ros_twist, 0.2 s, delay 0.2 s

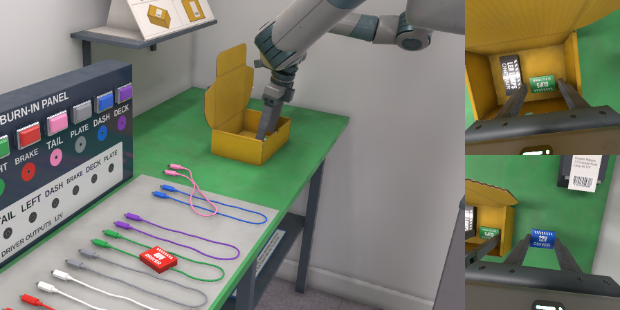R 619 -364 117, 14 2 -99, 17 -98 0, 61. L 560 -180 41, 18 3 -98, 17 -99 0, 81. Base. Camera -193 1144 629, 50 -77 -40, -82 -57 7

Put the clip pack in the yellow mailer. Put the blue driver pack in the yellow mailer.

right_twist: {linear: {x: -0.002, y: 0.114, z: -0.002}, angular: {x: 0.00, y: 0.00, z: 0.00}}
right_gripper: {position: 0.058}
left_twist: {linear: {x: -0.015, y: 0.168, z: 0.111}, angular: {x: -0.04, y: -0.04, z: 0.00}}
left_gripper: {position: 0.081}
cmd_vel: {linear: {x: 0.000, y: 0.000}, angular: {z: 0.00}}
